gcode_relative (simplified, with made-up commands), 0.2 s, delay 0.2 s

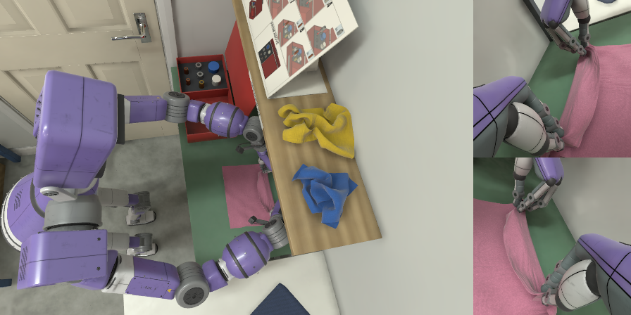R 646 -99 44, -1 0 -100, 65 76 0, 0, tips 15 42 125, 22 53 127, 4 49 126, -12 47 122. L 642 79 45, -1 0 -100, -68 73 1, 0, tips 15 -38 126, 22 -51 126, 7 -51 125, -13 -47 122. Base. Camera 364 -247 1113, 15 34 -93, 98 -15 11

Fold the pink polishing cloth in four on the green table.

G4 P0
